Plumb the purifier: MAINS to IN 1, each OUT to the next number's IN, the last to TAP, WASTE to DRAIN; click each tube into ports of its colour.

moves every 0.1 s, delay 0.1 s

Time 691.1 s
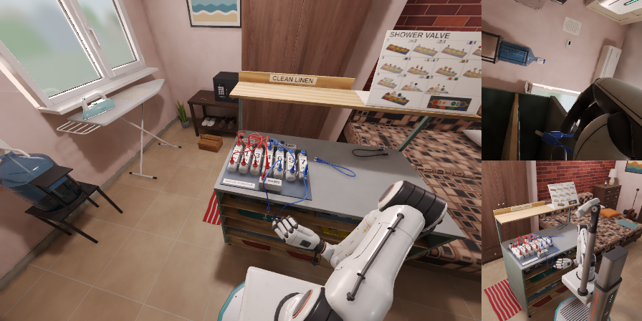C544 R551698351460515591415457470010t525544655i525590657m509562605r486557594l470555585e610594307 E514543

R494503501507503508500
R494503502506503507500
R493502505504502504500
R492501508
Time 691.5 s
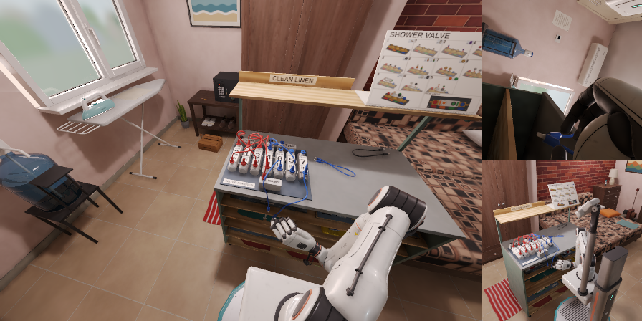C544 R548699352463503593418451469010t525544655i525590657m509562605r486557594l470555585e609606312 E514543

R493500510
R495499510
R496499507
R498499505
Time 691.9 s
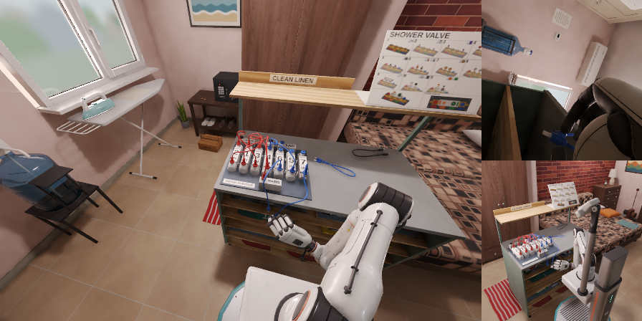C544 R546699356463502593418451469010t525544655i525590657m509562605r486557594l470555585e606606315 E514543

hold
hold
R499500499
hold
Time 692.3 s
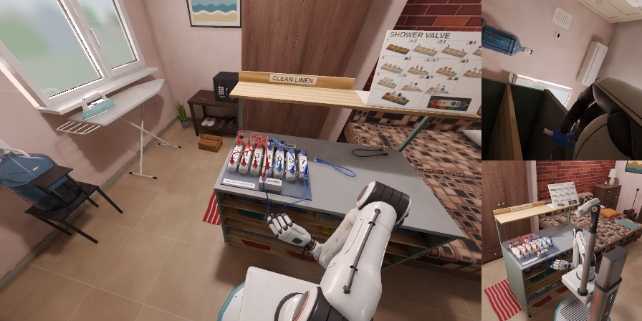C544 R546699357463502593418451469010t525544655i525590657m509562605r486557594l470555585e605606316 E514543

Rt500503500i501497500
Rt500505500i501495500
Rt500505500i501495500
Ri500495500
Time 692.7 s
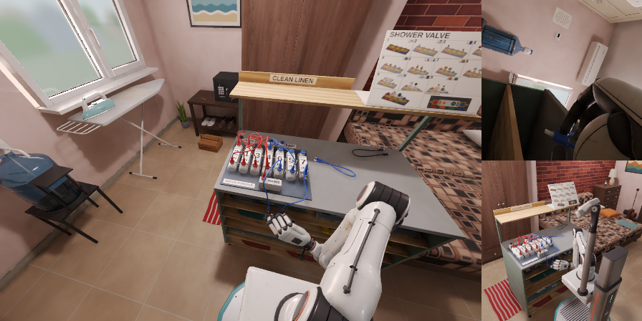C544 R546699357463502593418451469004t525548655i526586657m509562605r486557594l470555585e605606316 E514543

Rt500502500i500495500
Rt500502500i500495500
Rt500498500i500499500
Rt500502498i501496497m500500498r500500498l500500499
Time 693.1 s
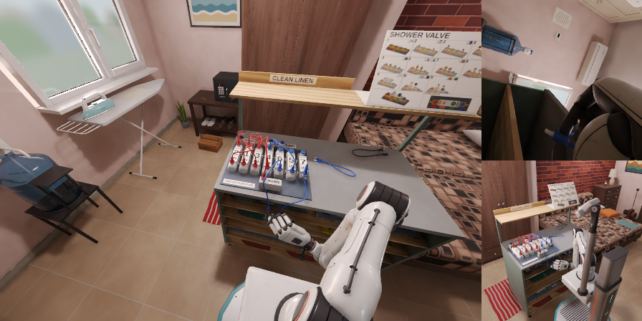C544 R546699357463502593418451469001t525549655i525582658m509562605r486557594l470555585e605606316 E514543

Rt501507496i502493495m500499495r500500496l501500496
Rt501510496i502491495r500500496l501501496
Rm500500495r500500496l501501496
Rt501509497i501491497m500500495r500500496l501501496
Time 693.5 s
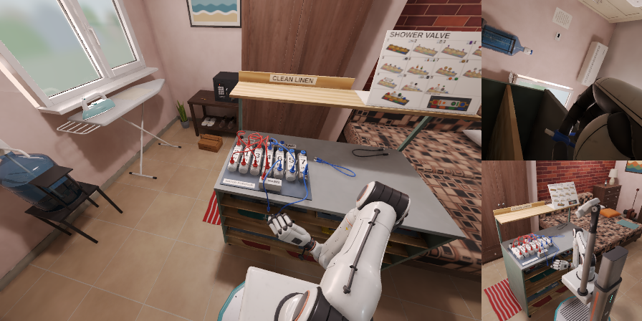C544 R546699357463502593418451469000t525551653i526581656m509561600r486557590l470556581e605606316 E514543

Rr500500496
Ri501491496m500500496r500501496l501501497
Rt501509496m500500496r500501496l500501497
hold
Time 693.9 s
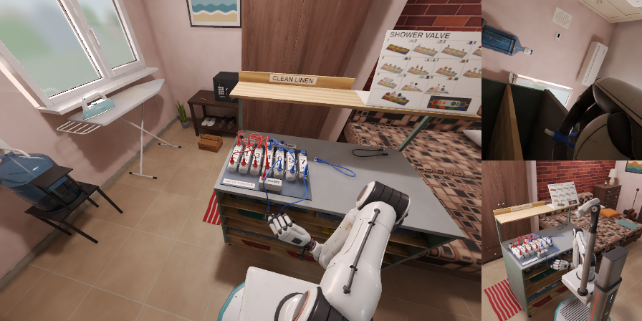C544 R546699357463502593418451469000t525551654i526580657m509561595r486558585l470557577e605606316 E514543

Ri502491495m500501496r499501496l500501497
R500499499
hold
Rm500502498r500502498l500501499
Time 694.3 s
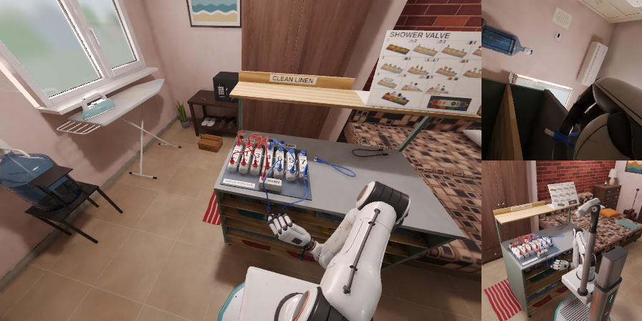C544 R546699357463502593418451469000t525551654i526580656m509563590r486560580l469559573e605606316 E514543

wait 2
R506498494499500497500t502515493i503485491m500500501r500501500
R513495488498500492500t503524488i504477486
R521490482497499486500
R527488479496499482500t504524488i504476485
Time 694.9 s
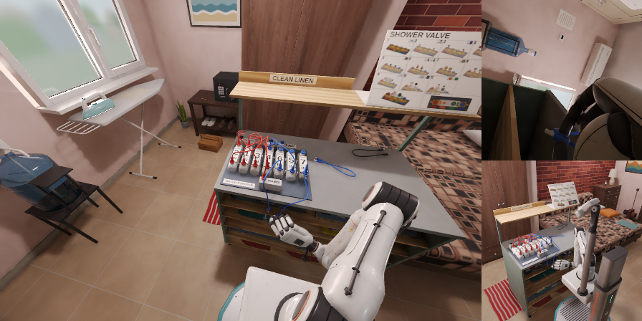C544 R549698354463507593415458469000t524552653i527580656m509564590r486561580l469559573e609597309 E514543

R534485477495499480500m500500499r499501499
R538482476495499480500
R541479477494499481500
R541477479493499482500
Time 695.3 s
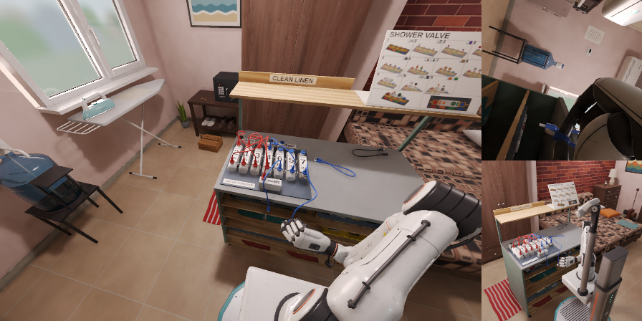C544 R562693345466520592407479470000t525552653i526580656m509564589r486561580l469559573e610579294 E514543

R542475481493499483500
R542473482493499483500
R541470484494499484500
R538466487494499485500
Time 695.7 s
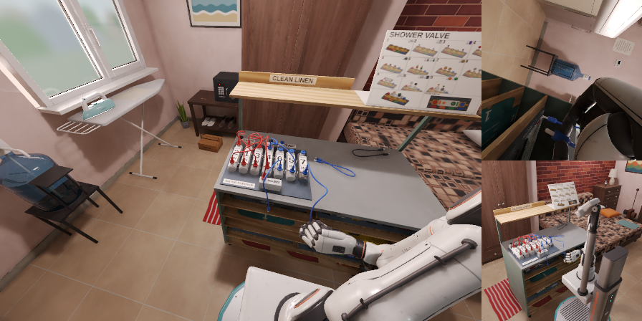C544 R583683336474539588405504470000t525552653i526580656m509564589r485561580l469559573e596553274 E514543

R534460491496499487500
R530453495498499490500
R526450499499499492500
R524449502499498492500
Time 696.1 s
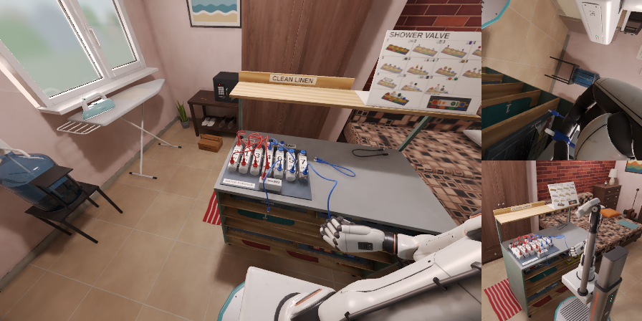C544 R598666332481548586407519469000t525552653i526580656m509564589r485561580l469559573e579542264 E514543

R522448508499498493500
R519449514499498494500
R515451523
R512453531499500500500
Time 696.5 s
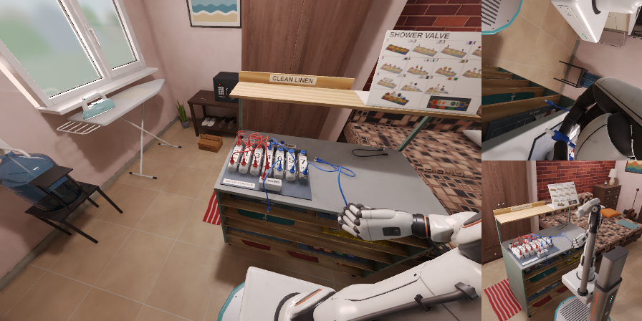C544 R608644336484552584410527466000t525552653i526580656m509564589r485561580l469559573e568539261 E514543

R510457536
R509458539499500502500
R507460540499500502500
R506462542499500502500
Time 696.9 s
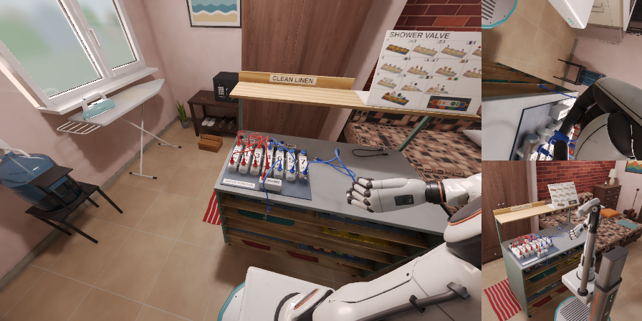C544 R612628349484554582410525465000t525552653i526580656m509564589r485561580l469559573e568539263 E514543

R505467546499501502500
R505474550499501502500
R503485553500500503500
R501495555500500504500
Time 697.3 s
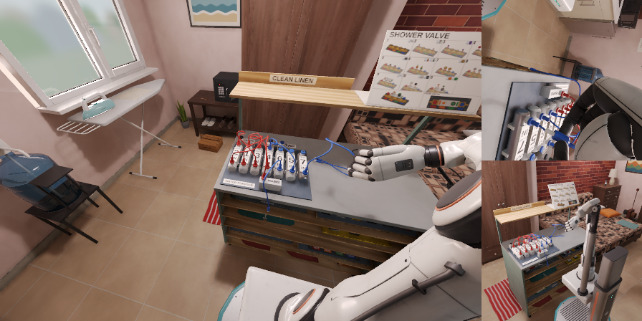C544 R615614371482558580409521465000t525552653i526580656m509564589r485561580l469559573e576544274 E514543

R499504556501501505500
R498509555501501505500
R497513554501501504500
R495515553500501504500
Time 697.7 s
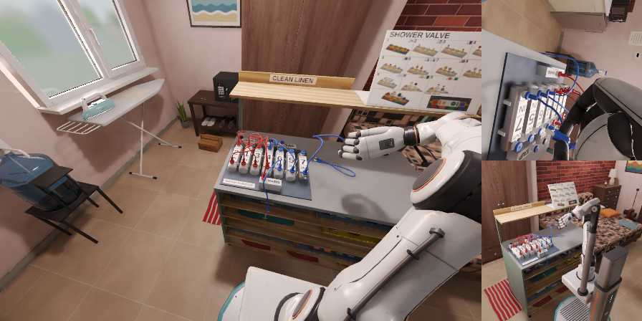C544 R615616392478558579408515464000t525552653i526580656m509564589r485561580l469559573e584551286 E514543

R489520550501499505500
R484524546502498506500
R478529541502497507500
R474531536502497507500
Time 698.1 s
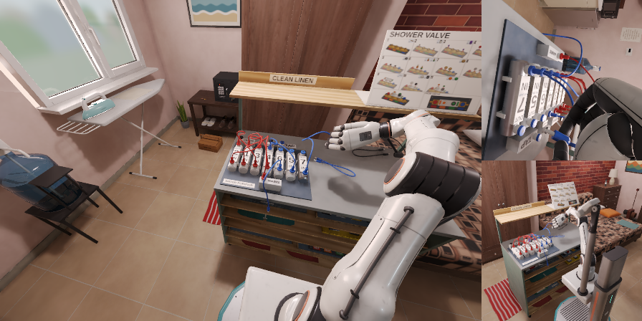C544 R611624413473558577408507462000t524552653i526580656m509564589r485561580l469559573e591566302 E514543

R469532533502496507500
R464529530501495507500
R458522525501493505500
R451515520501491503500
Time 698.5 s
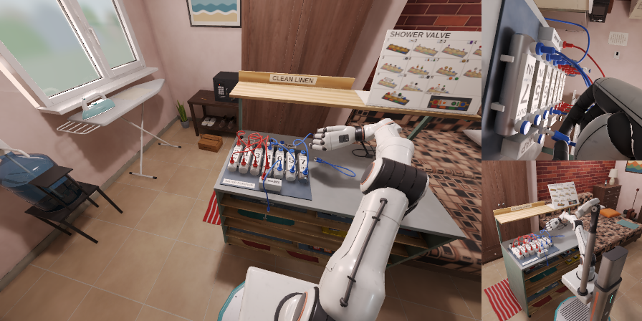C544 R596639429460554574411497455000t524552653i526580656m509564589r485561580l469559573e591584316 E514543

R447509517501490503500
R448507514501490502500
R453506511501491502500
R458504509501492502500
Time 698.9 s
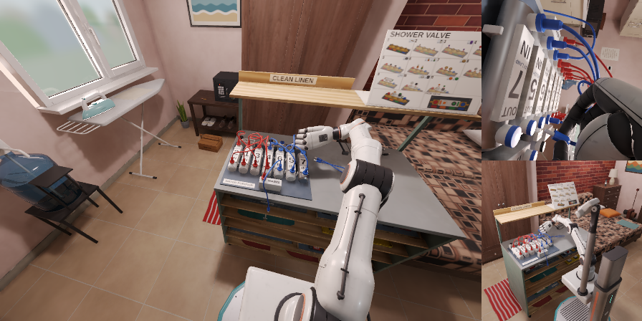C544 R573643436448552568419495442000t524552653i526580656m509564589r485561580l469559573e584591324 E514543

R466503506501494502500
R473503504501495501500
R481501502500496501500
R485501501500497501500
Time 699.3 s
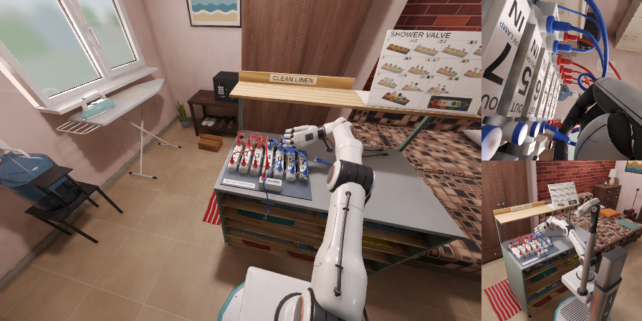C544 R560644438442550564424494435000t524552653i526580656m509564589r485561580l469559573e581594327 E514543

R492500500
hold
hold
R500499499
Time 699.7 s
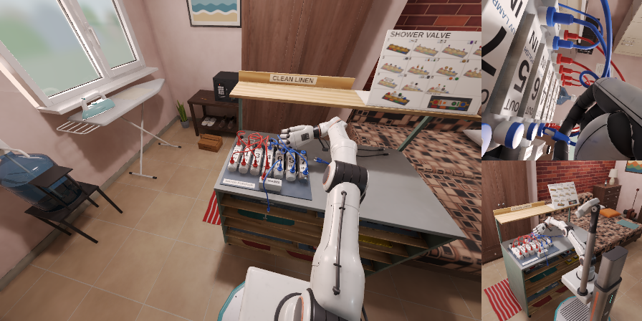C544 R556645439440550562426493433000t524552653i526580656m509564589r485561580l469559573e579596329 E514543

hold
R501501499504501502500
R502503500508501505500
R503503500510501507500
R503504500509501506500
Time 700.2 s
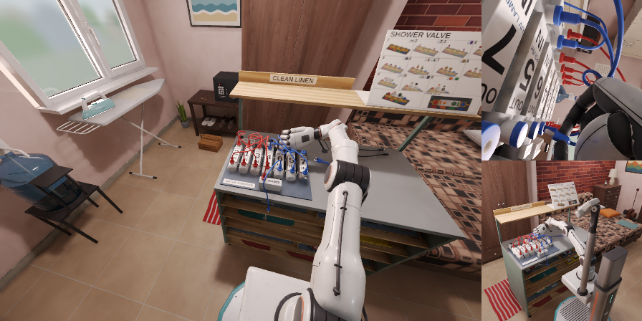C544 R557645440438542566426495433000t524552653i526580656m509564589r485561580l469559573e580595328 E514543

R503504500506500503500
R501504499502500501500
R500504499
R500503499
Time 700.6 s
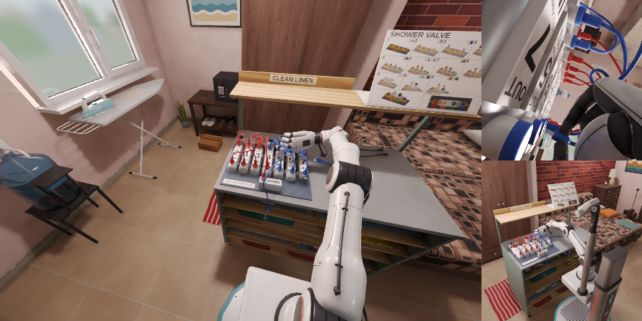C544 R557647440436534569426496433000t524552653i526580656m509564589r485561580l469559573e581595327 E514543

R501503498
hold
R501501498
R502501498
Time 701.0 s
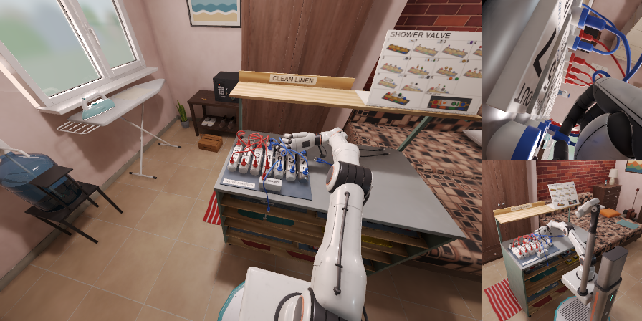C544 R558648440436534569425496434000t524552653i526580656m509564589r485561580l469559573e581596328 E514543

R502501498
R502501498
R502501498
hold
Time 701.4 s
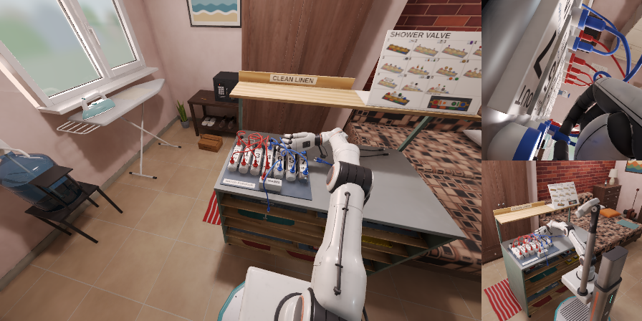C544 R558648439436534569425496434000t524552653i526580656m509564589r485561580l469559573e582596327 E514543

hold
R503502497t503521490i505478487
R503503496t502519491i504480488
R504503495t503517492i504481489
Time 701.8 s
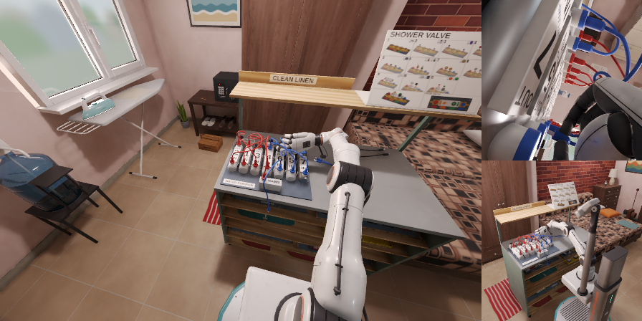C544 R558648439436534569425496434000t524553653i526581657m509564589r485561580l469559573e582595327 E514543

R504503496i504481489
R504503497t503516493i503482490
Rt503515493
hold
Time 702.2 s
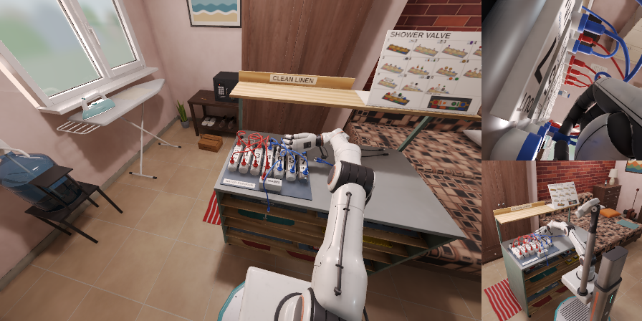C544 R559648438436534569425496434000t524552654i526581657m509564589r485561580l469559573e582595327 E514543

Ri504482490
R502503498500500500500t503514494i504483491
R503503498501500502500i502484491
R503502498502500504500t503512494
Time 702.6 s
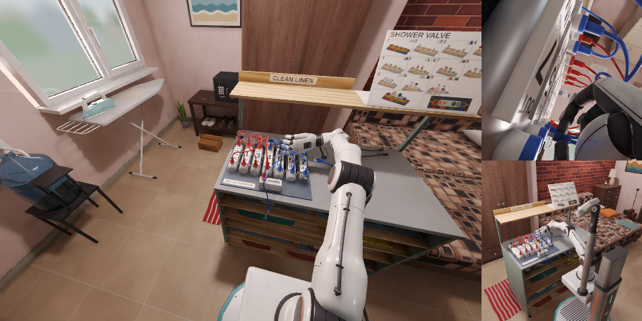C544 R559649438436534569425495434000t523553653i532581658m509564589r485561580l469559573e583595327 E514543

R503503499503500505500t503512495i498485492
R502503499503500506500
R502504499502500504500
R501504499501500502500
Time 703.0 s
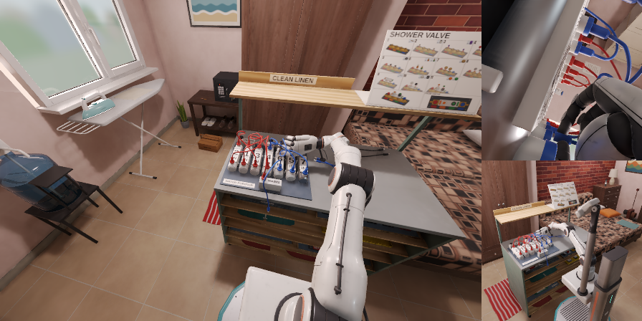C544 R559649438434527570426492434000t522553653i528581658m509564589r485561580l469559573e584597327 E514543

R500502499
hold
hold
hold
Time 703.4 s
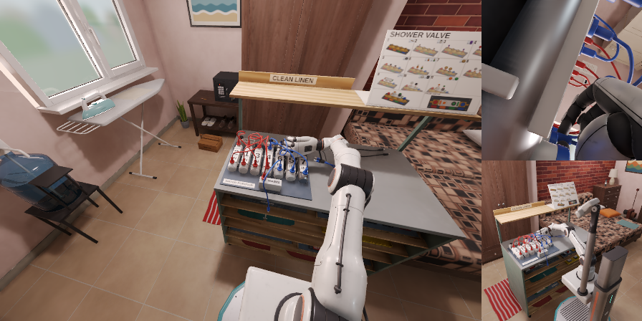C544 R560650438434525571426491434000t522553654i527581658m509564589r485561580l469559573e584598328 E514543

hold
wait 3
R500503499t505515494i502482490
R500506500t506524488i504474483m500500501r500500501l501499501
R500511500t507529483i504469478
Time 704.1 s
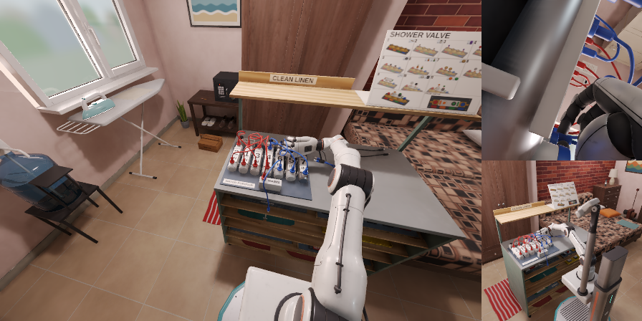C544 R559650438434525571426491434000t522554653i529581658m509564589r485561580l469559573e584599328 E514543

R500516500r500500499l501500500
R500518500m500500499r500500499l500501499
R501520500t510527485
R501522499
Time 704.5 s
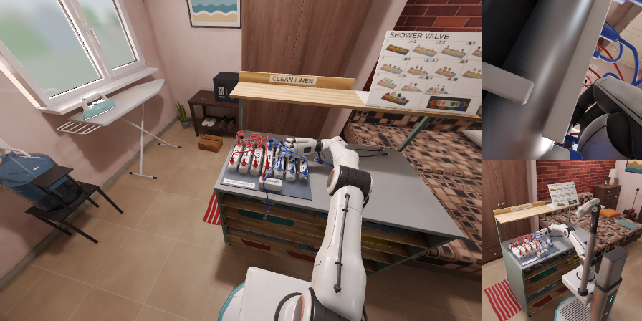C544 R559652439434525571426491434000t517555652i526582657m509564589r486561580l469560572e584600329 E514543

R501519499
R501519499
hold
hold
R501512499
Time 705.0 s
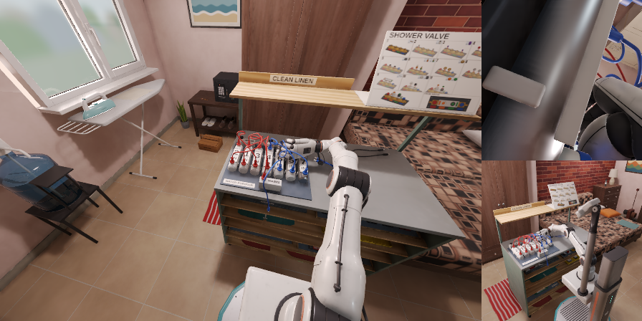C544 R559653439434525571426491434000t516555651i525582657m509564589r486561580l469560572e584602329 E514543

R501505499
R501500499
R501496499
R501496499
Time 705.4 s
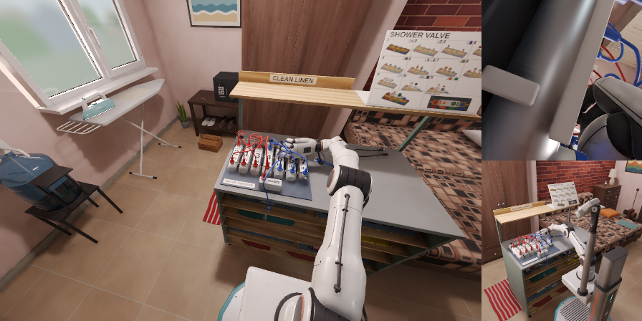C544 R559653438434526570426490434000t518555652i526581658m509564589r486561580l469560572e584600328 E514543

hold
hold
R500499498500500500500
hold
hold
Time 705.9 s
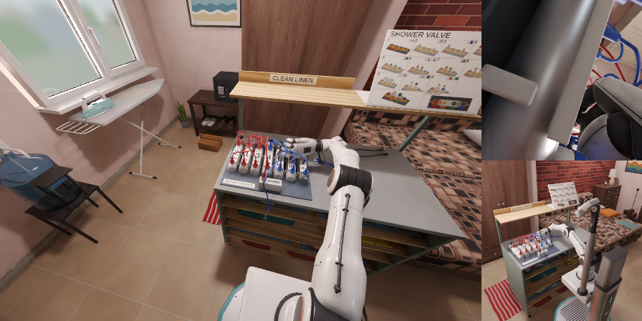C544 R559652438434526570426490434000t519554652i526581658m509564589r486561580l469560572e584600328 E514543

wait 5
Rt506520490i504477486
Rt502506498i501492497
Rt500499500i499500500
Ri500501500
Rt501499499i500502499
Rt500498500i500502499
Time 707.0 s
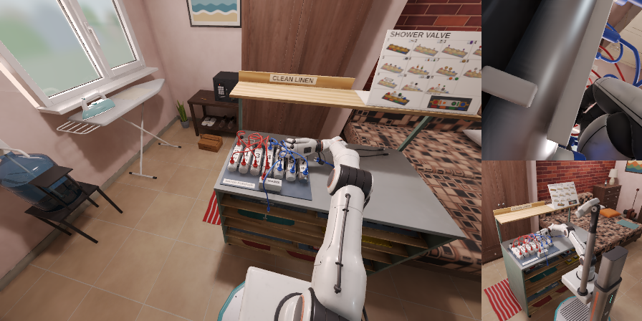C544 R559652438434526570426491434001t518552652i526583658m509564589r486561580l469560572e584599328 E514543

Rt501493502i499507499m500499503r500499502l500499502
Rt504487502i499511499m500499508l501497504
Rt505489502i499508499m500499508r500497509l501497508
Rt504495501m500500509r500498506l501499504
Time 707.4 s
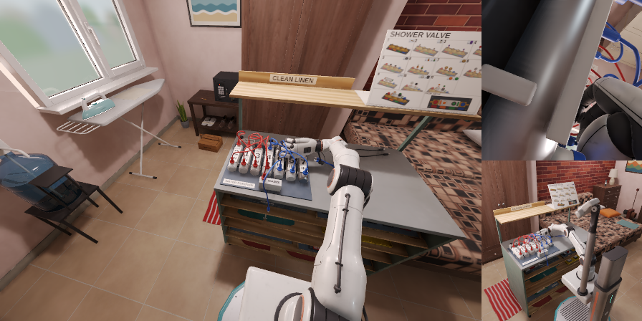C544 R559652438434526570426491434014t521542654i525592657m509563594r486560582l469557575e584599328 E514543

Ri499500500m500500508l501500502
Rt501501500m499499507r500500503l501500502
R501498498i500499500
R505493494500500498500m500500502r500500503l500500502
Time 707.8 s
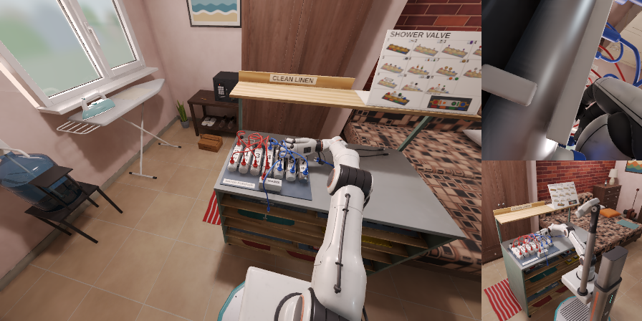C544 R559652438434526570426491434016t524540654i524594657m509561605r486558589l469556581e584599328 E514543

R512488489499500497500r500500503l500500502
R520484485497500495500r500500503l500500502
R528485483495500494500r500500503l501500502
R537484483494501493500r500499502l501499502
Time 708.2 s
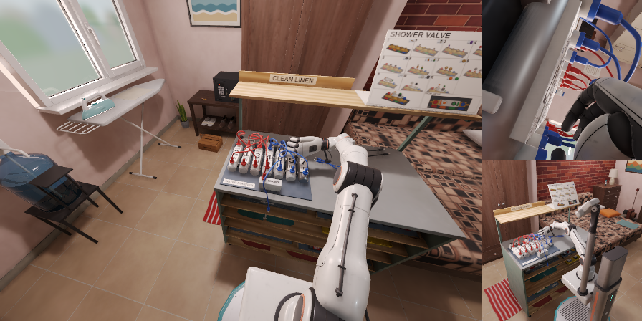C544 R566648433436531570425493434016t524540654i524593657m509562605r486558592l469556583e585594325 E514543

R545485482493501493500
R548486480494502494500
R547488478496503496500
R546489475497504497500
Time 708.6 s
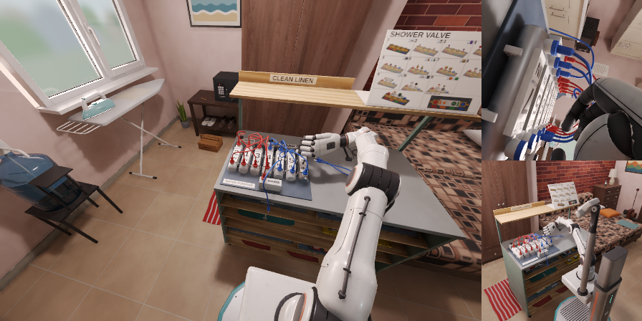C544 R588642424442543569422495438016t524540654i524593657m509562605r486557594l470555584e593590319 E514543

R544490472498505498500
R541491466499506498500
R534493466499505499500
R519495479499502499500
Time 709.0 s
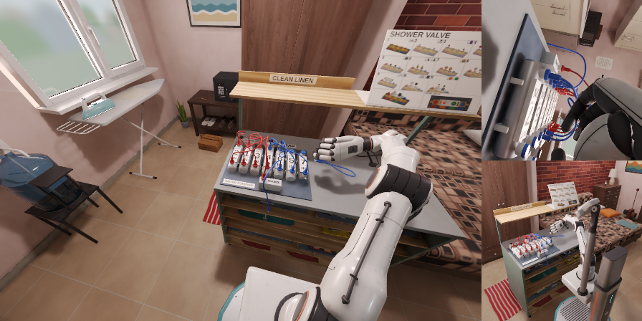C544 R604639413448546572417496444016t524540654i524593657m509562605r486557594l470555584e597584312 E514543

R505499493
hold
hold
hold
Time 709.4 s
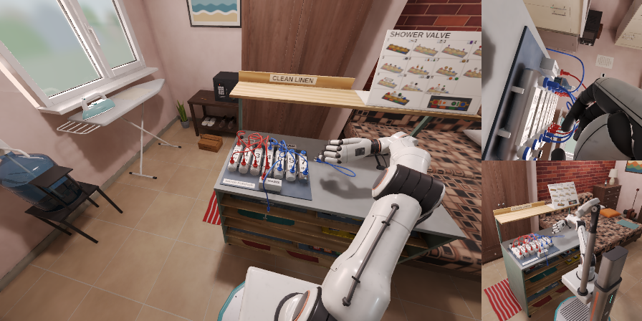C544 R607639409449547572417495444016t524540654i524593657m509562605r486557594l470555584e599581309 E514543

R500499495500501500500i500499500
R506498477501502500500
R511496457501504500500t500503499i500496498m500500499r500500498l500500499
R510495447501505500500t500502500i500498500m499500500r500501500l501500500
